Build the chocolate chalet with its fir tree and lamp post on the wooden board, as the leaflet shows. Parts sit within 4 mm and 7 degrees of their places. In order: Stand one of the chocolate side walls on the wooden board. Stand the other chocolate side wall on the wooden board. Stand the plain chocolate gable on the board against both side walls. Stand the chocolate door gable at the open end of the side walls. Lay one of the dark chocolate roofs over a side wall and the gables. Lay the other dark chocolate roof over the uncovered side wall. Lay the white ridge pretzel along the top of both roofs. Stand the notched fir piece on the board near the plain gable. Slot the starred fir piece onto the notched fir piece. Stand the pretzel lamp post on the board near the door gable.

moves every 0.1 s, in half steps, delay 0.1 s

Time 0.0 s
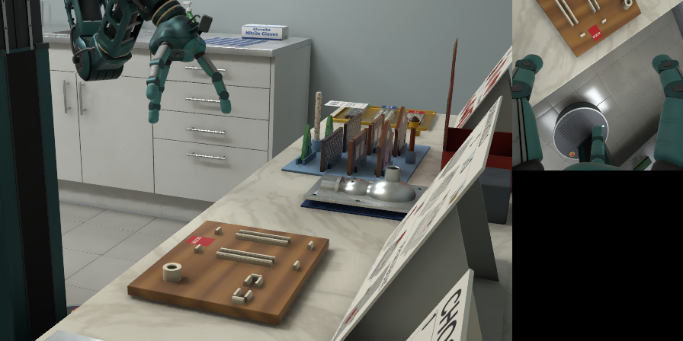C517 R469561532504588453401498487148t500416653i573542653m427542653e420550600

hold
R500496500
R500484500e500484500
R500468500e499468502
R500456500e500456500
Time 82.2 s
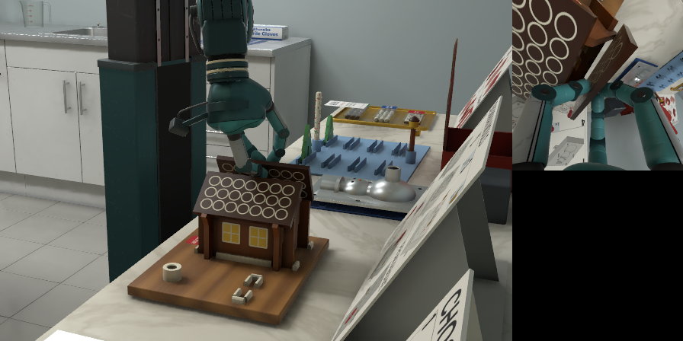C517 R506575494537585538529451582015t500478652i512507650m489507651e490526552

R496494486t500498501i504503502m495503501
R495494488
R497494489t500499500i502501501
R497494489
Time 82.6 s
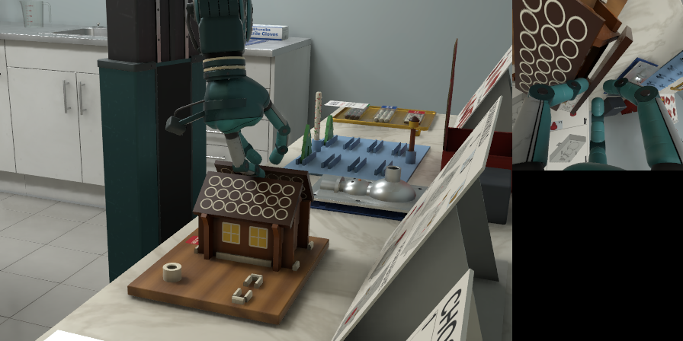C517 R505574492537585538529450582023t500477652i516509652m484509652e489525550

R496490486
R493484483
R490474481
R490466485500502500500t500502500
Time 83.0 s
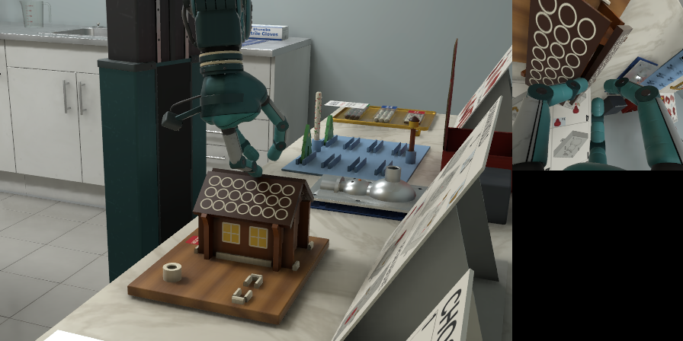C517 R504570488537585538529451582024t500476652i516509652m484509652e489523546

R505468512503512504500t500504500
R526476544503520506500t500499500i505503500m495503500
R549492574504522509500t500496500i507504500m493504500
R561506590505522507500
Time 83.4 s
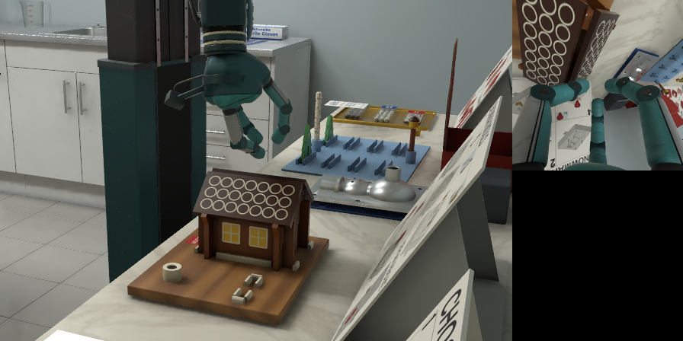C517 R509565495538586535540451577030t500476652i520511652m480511652e491526552

R563514593506520506500
R562518592506518506500t500499500
R560520591504516505500
R559520593504516505500
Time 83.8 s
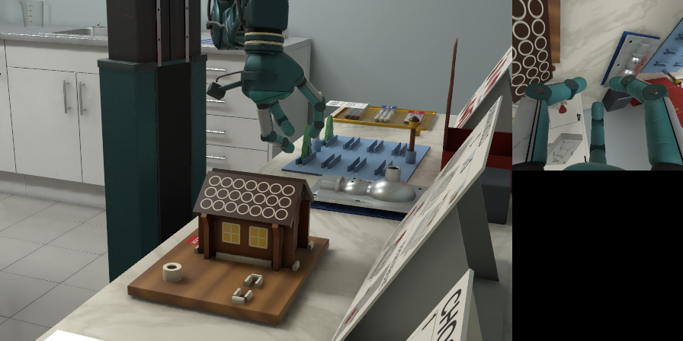C517 R522569515539586532553451569036t500474652i523513652m477513652e492530570

R558520595505516503500
R558520595505516503500
R555520596505514503500
R552520597504514502500
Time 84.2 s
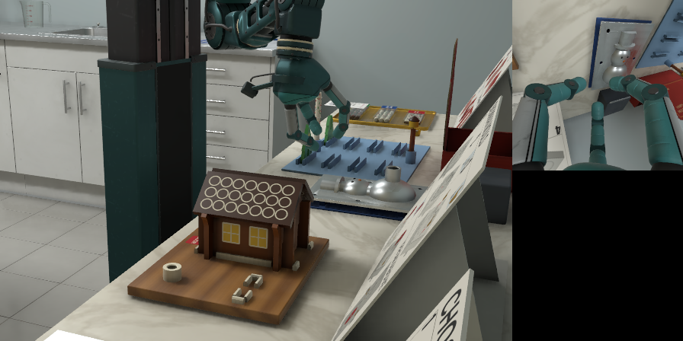C517 R535573535539587530562451561036t500474652i523513653m477513652e488530582

R548520596504516500500
R546520600504516500500
R544520603504516500500
R541518604504516500500
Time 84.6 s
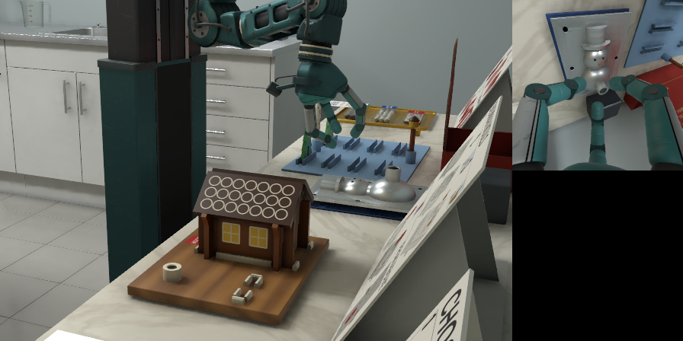C517 R545578556542587526570451552036t500474652i523513653m477513652e480530587

R533514607505516498500
R525512609505516498500
R513510611504516497500
R501508612504518497500
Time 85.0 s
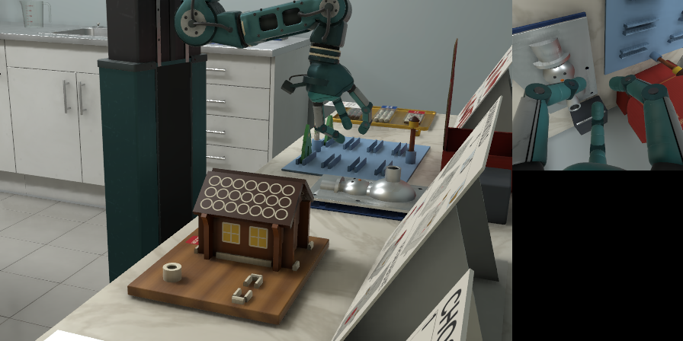C517 R551580579545586522575450543036t500474652i523513653m477513652e473529583

R488504611506518497500
R479500611506518497500
R468496610505520498500
R462494609505520498500
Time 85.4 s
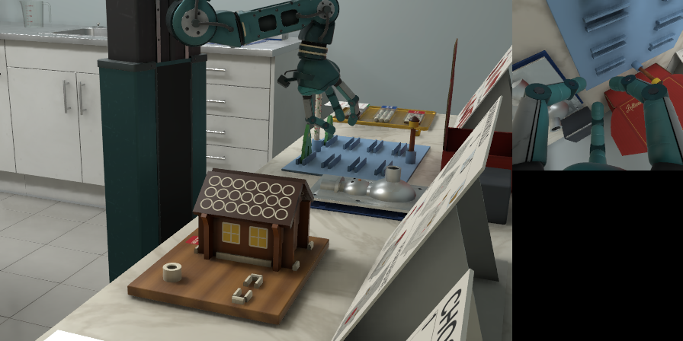C517 R547580603550585516580448530036t500474652i523513653m477513652e472528573

R458492607505520498500
R455490605505520498500
R452490606504522500500
R452490606504522502500
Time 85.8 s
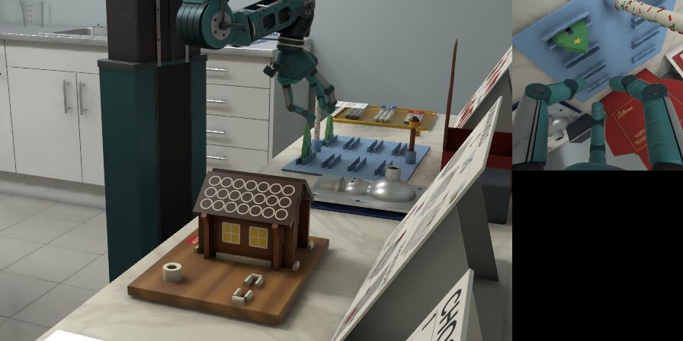C517 R538578624554584509582445516036t500474652i523513653m477513652e481530570

R455496608504526502500
R462506604504530502500
R480518587502532501500
R502528563500528500500
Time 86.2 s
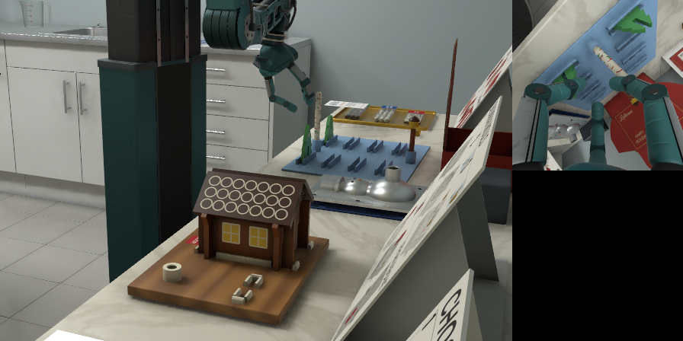C517 R531580645555584498584445498036t500474652i523513653m477513652e491530584

R517530536502520501500
R518524517502512501500
R513512505502506501500
hold
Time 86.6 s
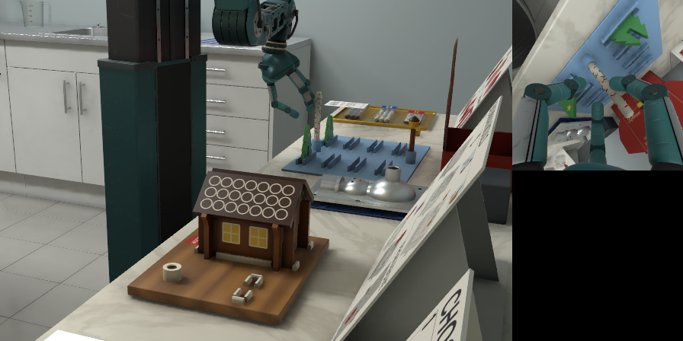C517 R534585649554584492583445489036t500474652i523513653m477513652e493530591

R500500500
hold
R500502500
R507512499
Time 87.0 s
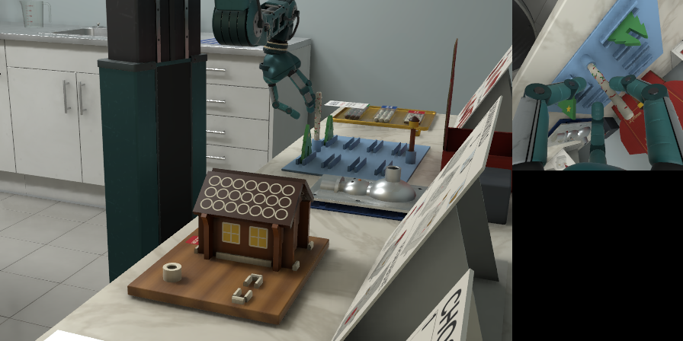C517 R534585649554584492583445489036t500474652i523513653m477513652e493530590

R515522497
R520530497
R522532498
R517526498
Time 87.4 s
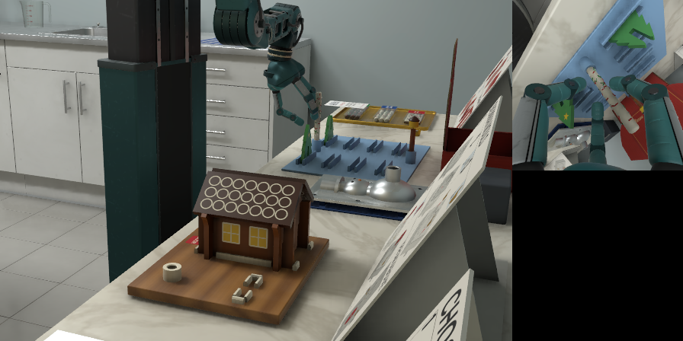C517 R538591649554584492583445489036t500474652i523513653m477513652e494530591

R513520498
R507510499
hold
hold
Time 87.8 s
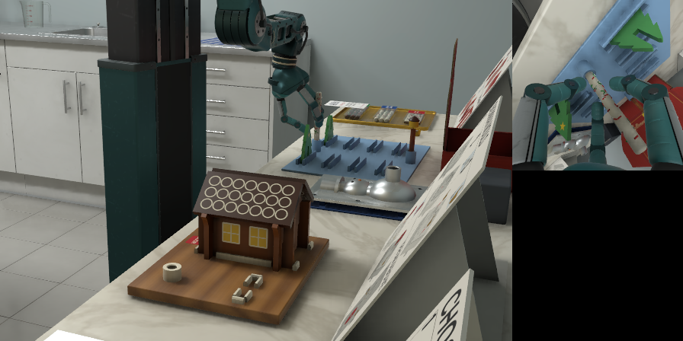C517 R540593649554584492583445489036t500474652i523513653m477513652e495530592

Rt500502500i497499500m502499500
Rt500508500i493496500m507496500
Rt500511500i490494500m510494500
Rt500503499i495497498m504497498
Rt500513494i483490491m517490491
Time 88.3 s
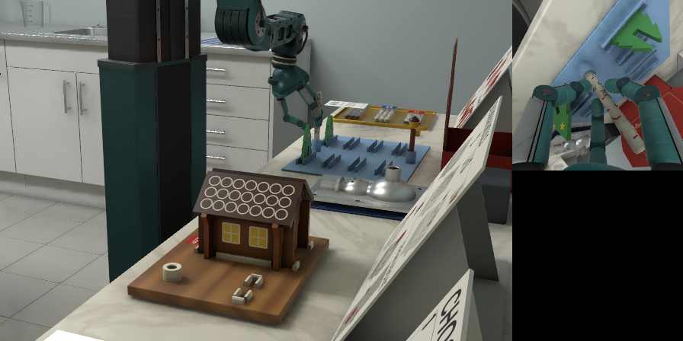C517 R539593649554584492583445489018t500483652i515509652m485509652e495530592

Rt500503500i497498500m503498500
Rt500507497i490494495m510494495
Rt500513492i477487484m523487484
Rt500521485i469482473m531482474
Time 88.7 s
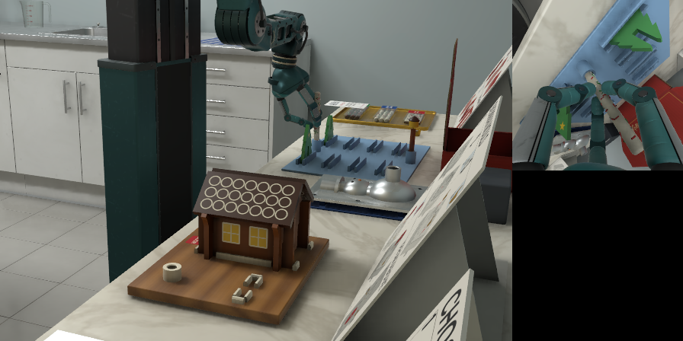C517 R539593649554584492583445489007t500493647i512507651m487507651e495530592

Rt500512492i473484478m527484479
R500498500t500509495i472484478m528484478
R500486500t500510494i470483476m530483476
R500470500t500511492i469483474m531483474
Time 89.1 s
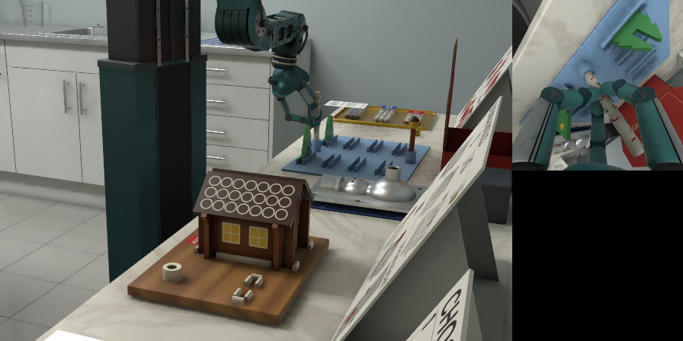C517 R540592649554584492583445489004t500496645i511507650m488507650e495530591

R500460500t500511493i469483475m531483475
R500458500i470483475m530483475
R500466500t500510494i470484476
R500474500i470484476m530484476
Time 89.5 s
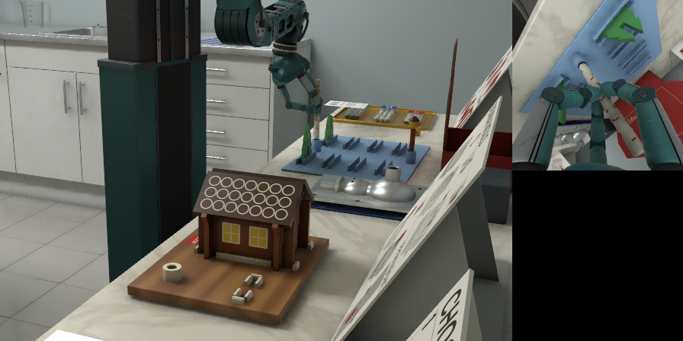C517 R539584649554584493583445489004t500496645i511507650m488507650e495530591

R500486500i470484476m530484476
R500494500t500509494i470484476m530484476
Ri470485477m530484477
Rt500509495i471485477m530485477
R501500498500502500500t500508495i471485477m530485477
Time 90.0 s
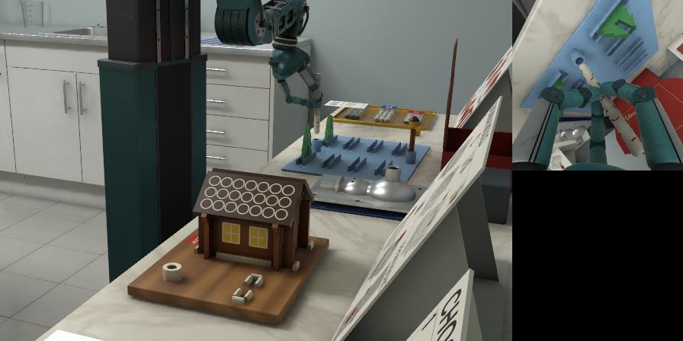C517 R539582649554584492583445489004t500496646i511507650m488507650e495530592

R507492488508512502500i471485477m530485477
R514484474518522505500i471486477m529485477
R527478446527534505500i471486478m529486478
R537474422533544506500i471486478m529486478
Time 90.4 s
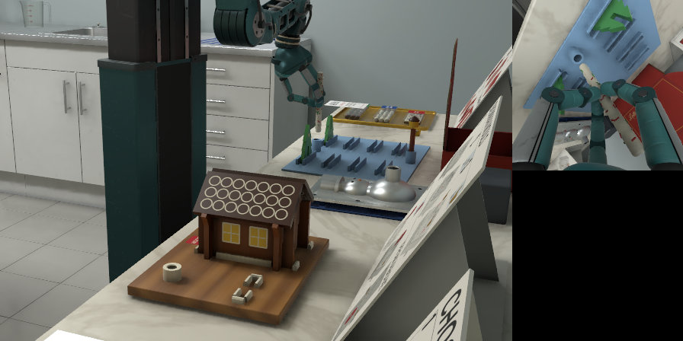C517 R541580645551586494582449475004t500496646i511507650m488507650e493530585

R543476407536548506500t500508496i471486478m529486478
R543478403532546504500t500507496i471486478m530486478
R540482401528544504500i471487478m530486478
R537486402529542502500i471487478m529487478
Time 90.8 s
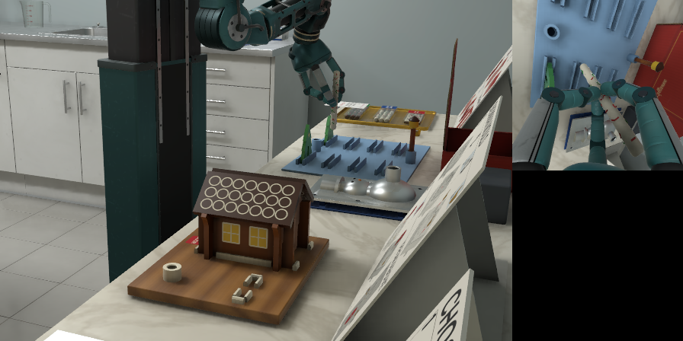C517 R550575625546589499569463438004t500496646i511507650m488507650e482530576

R535488401527542501500i472487479m529487479
R533488397527542501500t500506496i472488479m529487479
R529490395525542500500i472488479m529487479
R526492393526542498500i472488479m529488479
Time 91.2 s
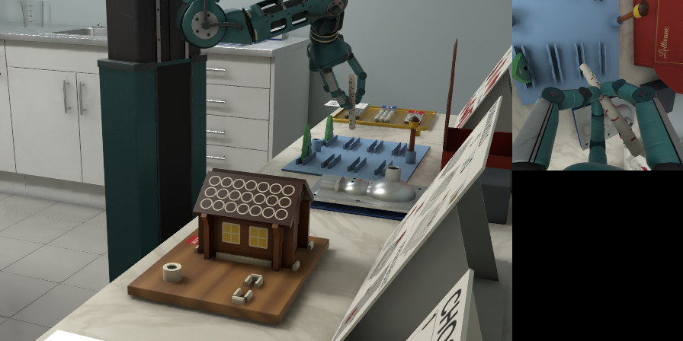C517 R557572603545589504546481413005t500495646i512507650m488507650e474529580

R519492394527544496500i471488479m529487478
R512494393525544495500t500507496i470488478m530487477
R503496393525546495500i470487478m530487477
R497498392526546494500i470487477m530487477
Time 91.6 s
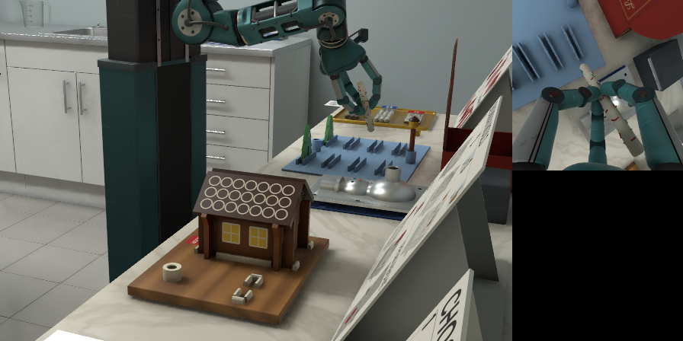C517 R560570581550586507516499401005t500495646i511507650m488507650e476529588

R488498391527546492500i470487477m531487477
R481498392525548491500i470488477m531487477
R475500395525548491500i470488478m531487477
R469500397526548489500i470488478m531487477
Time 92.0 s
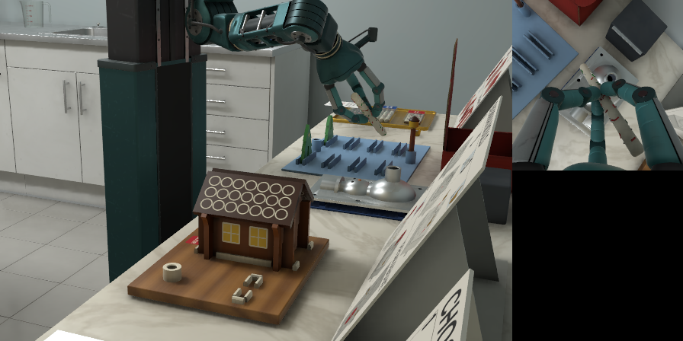C517 R557569558558581506482520404004t500495646i511507650m488507650e483530591

R464500399526548489500t500506497i470488478m531487477
R458502400526546489500i470488477m531487477
R453502402526546489500i470488478m531487477
R449500404525544488500i470488478m531487477
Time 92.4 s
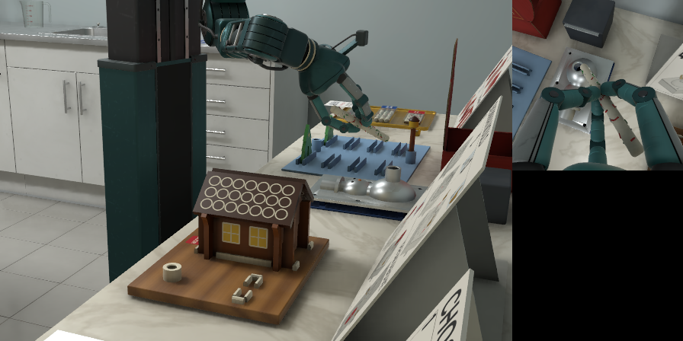C517 R548568536567574500455541421005t500495646i511507650m488507650e488530586

R445500409525542486500t500505497i470488478m530488477
R438500412527542487500i471489479m530488478
R435498415527540487500t500505498i471489479m530488478
R431498417525538486500i471489479m530488478
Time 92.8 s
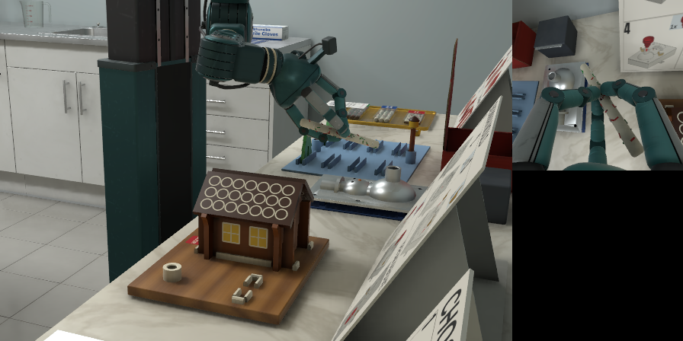C517 R536568517573567492439560447005t500495646i511507650m488507650e489530576

R427500420526538485500i470489479m530488478
R425500423526538485500t500504497i471489479m530488478
R423502424529538484500t500504498i472490481m528489480
R423504429530538482500t500503498i473490481m528490480
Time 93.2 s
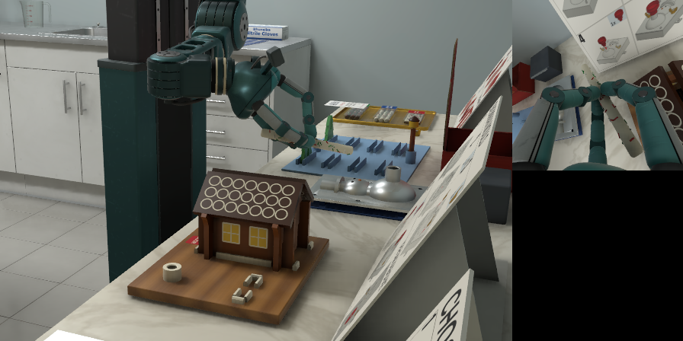C517 R520567500578560483438575478005t500495646i511507650m488507650e484529565

R431508438530538482500i471489479m529489478
R443514449528536481500i471489479m530489478
R462514466521528486500t500504498i471489479m530488478
R478510481515520492500t500505498i470489478m531488477
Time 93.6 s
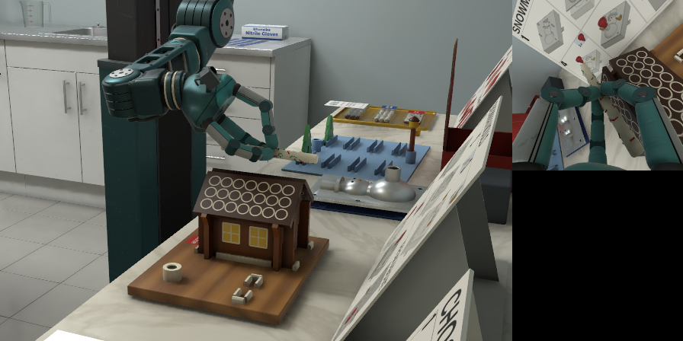C517 R506569488581552474448585510005t500495646i512507650m488507650e477527558

R490506493508510498500i469488477m531488476
R498504499503504499500i469488477m531488476
Rt500504498i471490479m530489479
Ri471490480m529489479
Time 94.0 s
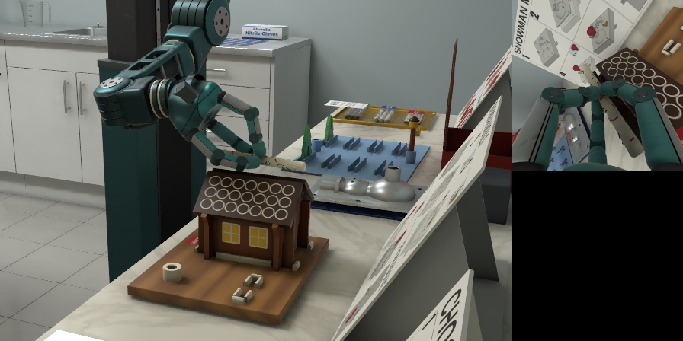C517 R504570486580552471451585518005t500495647i511507650m488507650e477527558

Rt500503498i472490480m529490479
R500512500497500496500i471490480m529489479
R499522502495500493500t500503499i471490479m530489479
R497522501497502494500i470489478m531488477
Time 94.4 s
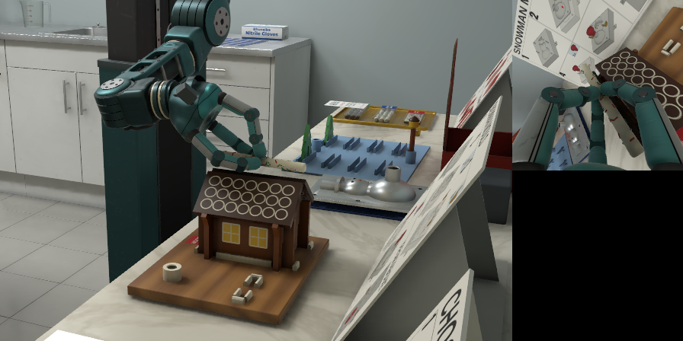C517 R504572486581550470453587517005t500495646i512507650m488507650e476526556

R498518499t500504498i469489477m531488476
R500508500i471490479m530489478
R502498501500500500500t500503498i471490480m529490479
R502498501t500503499i471490480m529490479
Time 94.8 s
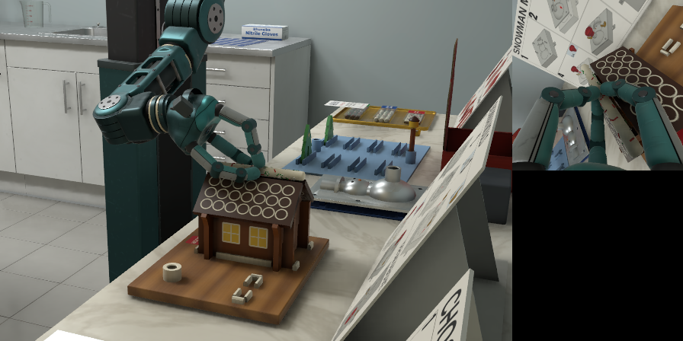C517 R503574486582548469455588517005t500495646i512507650m488507650e475525555

Ri470490479m530489478
Ri469489478m531488477
Ri470490479m530489478
Rt500502499i478491486m522491486
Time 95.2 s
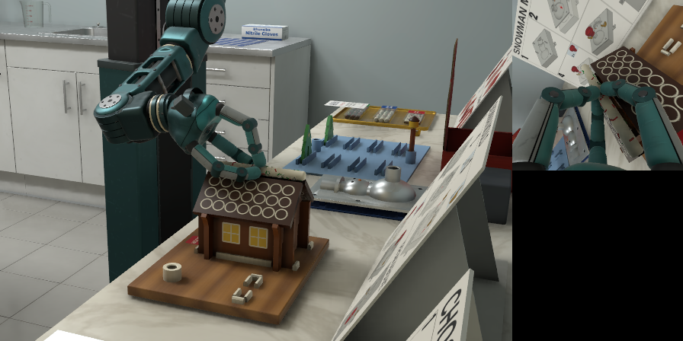C517 R504574486582548469455588517005t500495647i512507650m488507650e475525555

Rt500501500i492497496m508497496
Rt500499500i501500500m499500500
hold
Rt500498500i501501500m499500500
Rt500497500i501501499m499501499
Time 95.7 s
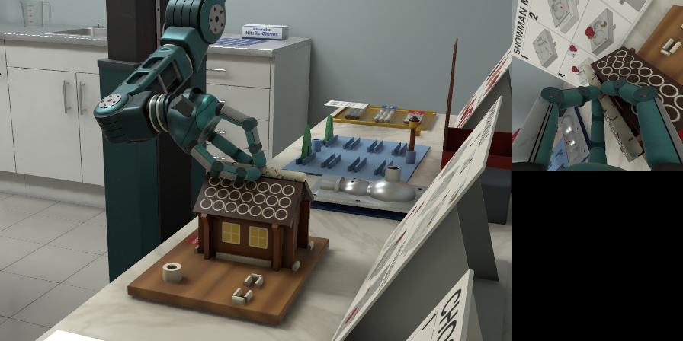C517 R504574486582548469455588517009t500494647i513508651m485508651e475525555

hold
Ri501501500
R498496499t500498500i502501500m499501500
R492480502
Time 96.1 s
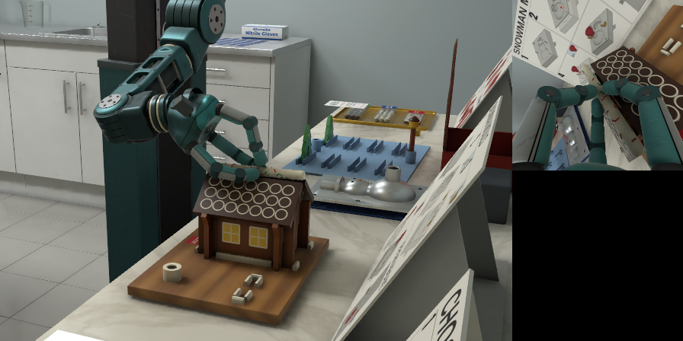C517 R504574486582548469455588517012t500491647i515508650m484509650e475525555

R489462508497498501500t500494503i502501501m499501501
R499454518492492502500t500492504i502501502m498501502
R518454530485484503500t500489504i504502502m496502502
R548464546478476504500i504502501
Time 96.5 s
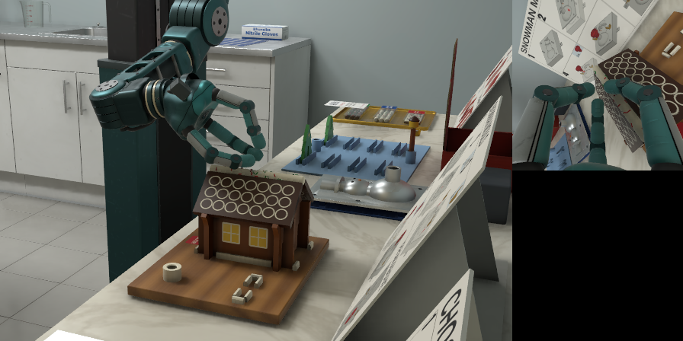C517 R503566489583548471453588511021t500483650i517510652m482510652e478527561

R574478561472470505500t500495501
R587490570472470505500t500497501m498501500
R589494571475472505500
R585498573477472501500
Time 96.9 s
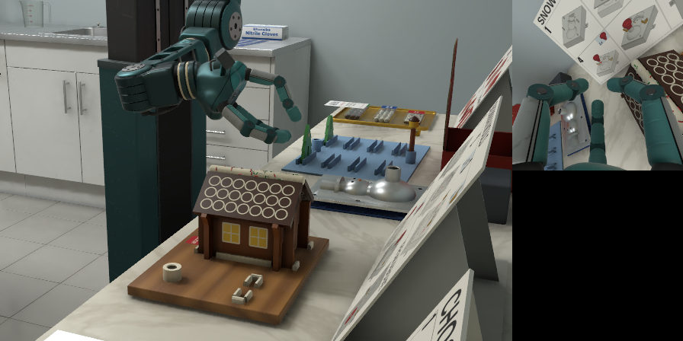C517 R519562502585547479449585485030t500476652i521512652m480512652e486530571

R582500576477472501500
R578504579477472501500
R576506582478470499500
R573506585478468499500
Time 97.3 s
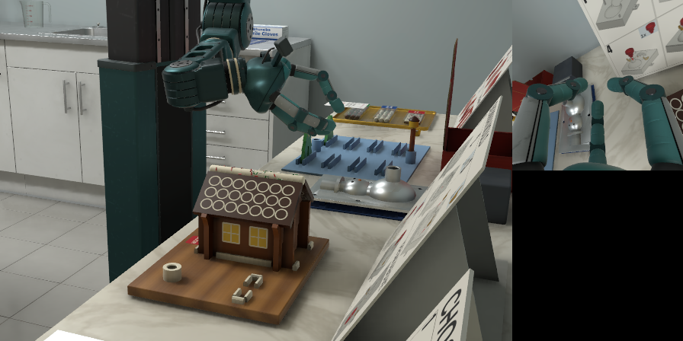C517 R537562518588547488453579460031t500476652i521512652m479512652e490531581

R568506589478468499500
R562508592478466499500
R555510596476462498500
R549512599475460496500
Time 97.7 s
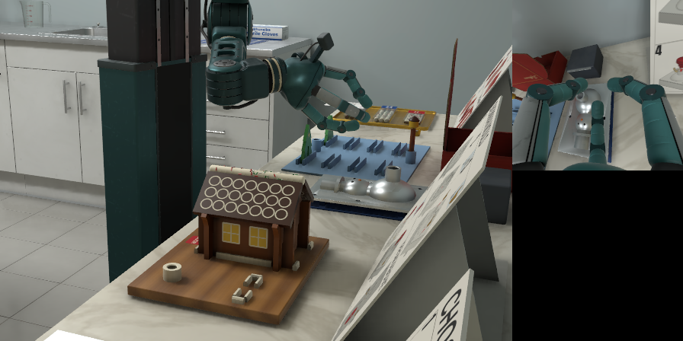C517 R551564538589546502465570437031t500476652i521512652m479512652e488530589

R542512600476460494500
R535512603475458496500
R530514605475456496500
R524514606476454494500
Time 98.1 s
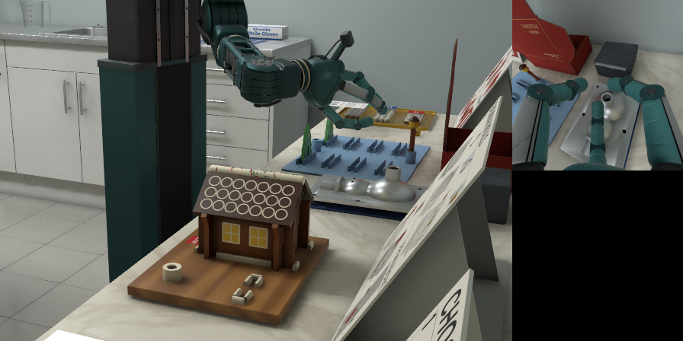C517 R560566560587546520489556418031t500476652i521512652m479512652e484529593

R519514608476452494500
R515514608474452493500
R510516608474452493500
R505516609474452493500
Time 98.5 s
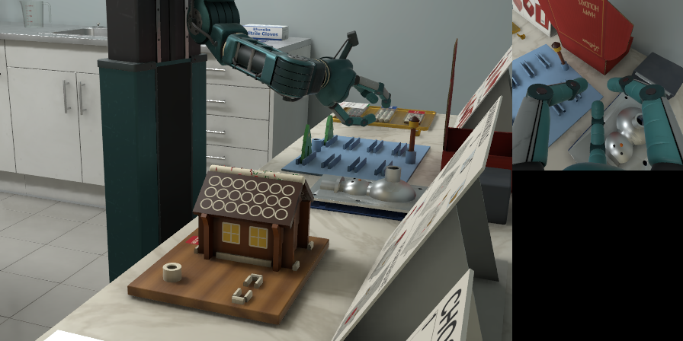C517 R564569584578548539520540410031t500476652i521512652m479512652e479529591

R502514610474452493500
R497514610474454493500
R493516610475454491500
R488516610473454490500
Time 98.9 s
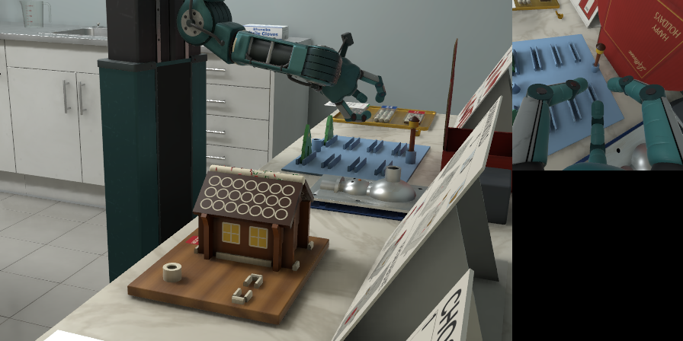C517 R564573608565554554552521417031t500476652i521512652m479512652e476529585

R487514609473454490500
R487514609473454490500
R484516610473454490500
R482518609472454489500
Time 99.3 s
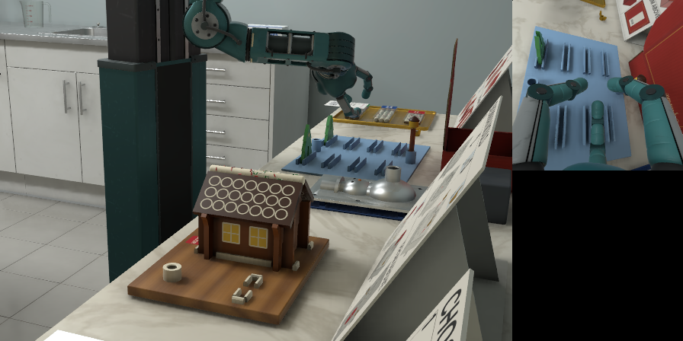C517 R561576632550561561577501436031t500476652i521512652m479512652e482530579

R480520609472452489500
R480520609470450488500
R477522606468450487500
R479524593466452486500
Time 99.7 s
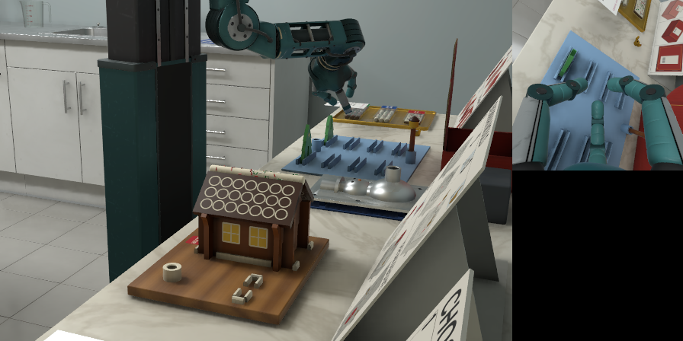C517 R556580655534572561593483469031t500476652i521512652m479512652e497530585

R481522576469456486500
R489518551478466490500
R495512527485476494500
R497506510492488498500
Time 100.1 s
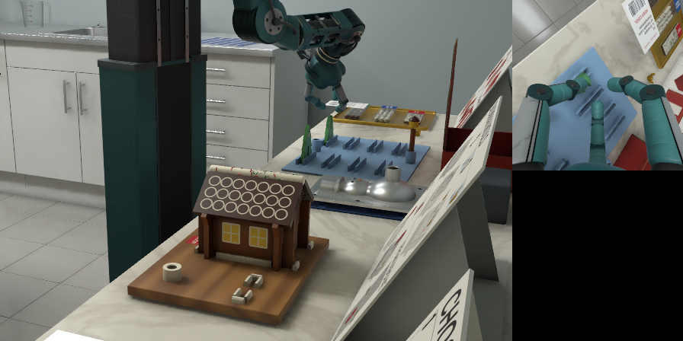C517 R552585669524581554596472500031t500476652i521512652m479512652e506528595

hold
hold
hold
R503512504
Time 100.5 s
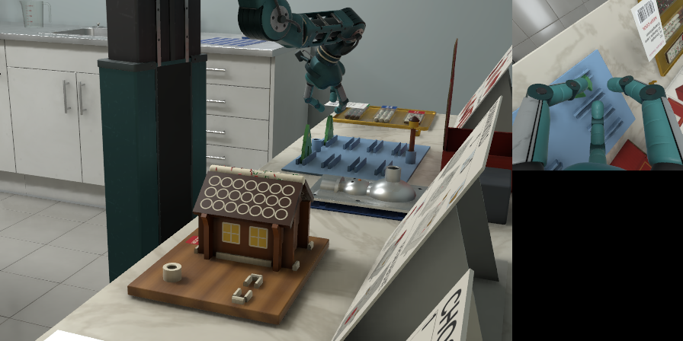C517 R552586670522582553596471504031t500476652i521512652m479512652e507527596

R505526507
R506534510
R504534509
R503530506
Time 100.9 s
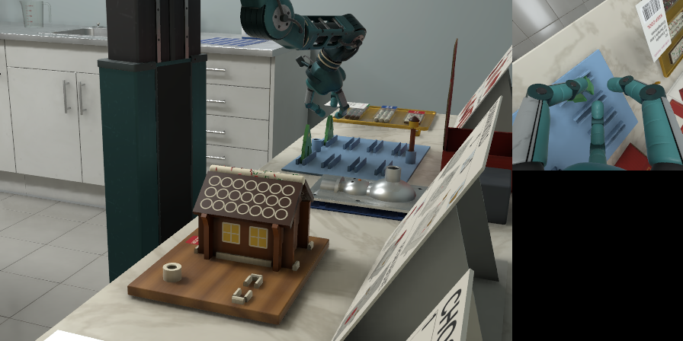C517 R553591671522582553596471504031t500476652i521512652m479512652e509526598

R503522504
R501512503
hold
hold
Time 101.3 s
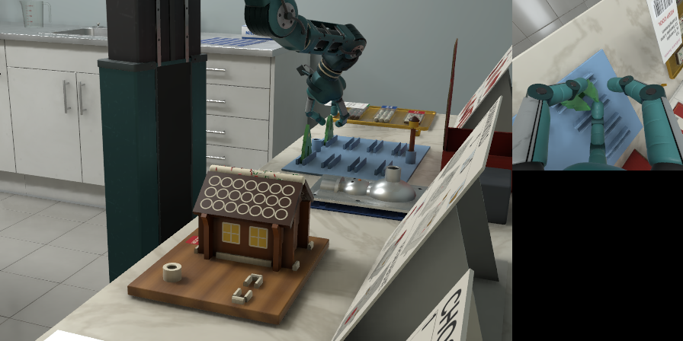C517 R554596672522582553596471504031t500476652i521512652m479512652e510526599

Rt500502500i498499500m502499500
Rt500508500i493496500m507496500
Rt500512500i490494500m510494500
Rt500508500i493496500m508496500
Rt500504498i494496497m506496497
